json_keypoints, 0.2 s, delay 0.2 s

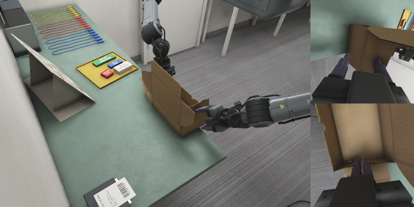R 372 -79 895, 1 30 -95, 100 1 1, 9. L 370 176 926, 1 -71 -71, 0 -71 71, 66. Base. Camera 891 580 1622, -41 -59 -70, -84 54 3
{"right": {"points": [371.3, -114.8, 1009.5, 357.2, -79.2, 894.8, 386.5, -79.0, 895.0]}, "left": {"points": [369.2, 260.7, 1010.7, 369.8, 145.4, 956.3, 369.9, 205.9, 895.7]}, "base": [0.0, 0.0, 0.000]}

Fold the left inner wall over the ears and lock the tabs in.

{"right": {"points": [370.9, -116.1, 1005.3, 355.9, -80.9, 890.5, 386.6, -80.7, 890.6]}, "left": {"points": [368.8, 210.8, 1002.8, 369.9, 106.1, 930.2, 369.7, 175.9, 880.3]}, "base": [0.2, 0.0, 0.000]}
